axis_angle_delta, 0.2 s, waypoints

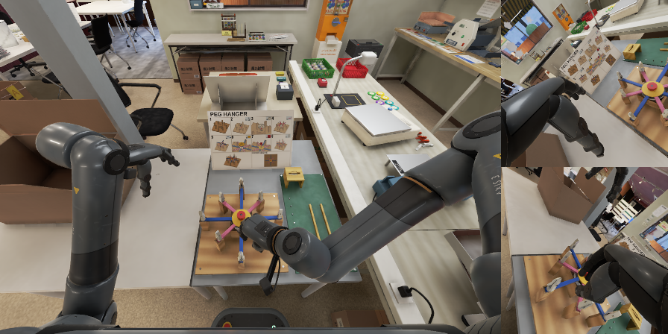R 331 -2 202, 11 9 -99, 73 67 14, 18, tips 16 30 124, 25 64 124, 6 64 125, -13 40 67. L 459 253 342, -1 1 -100, -94 34 1, 96, tips 17 13 122, 29 -106 123, 6 -107 125, -18 -107 121. Base. Head 0 49. Camera 128 0 756, 66 0 -75, 0 -100 0

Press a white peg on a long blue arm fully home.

right position: -2.0 2.5 -1.2; rotation: 0.67 -0.67 -0.33 1.5; thumb: 0.0 0.0 0.0; index: 0.0 0.0 0.0; ring: 0.0 0.0 0.0
left position: 0.0 0.0 0.0
base: 0.0 0.0 0.0
